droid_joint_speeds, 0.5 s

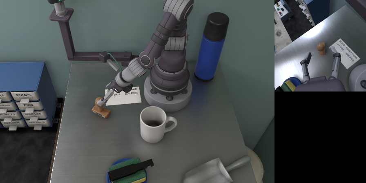R joints -9 22 -35 140 22 11 -110, 129 -192 109, -10 -57 -82, -98 17 0, 58. Camera 675 -1 788, -64 -11 -76, -16 99 0

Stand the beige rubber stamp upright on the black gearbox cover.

[0.33, 0.55, 0.06, -0.13, -0.27, -0.41, 0.07, 0.37]
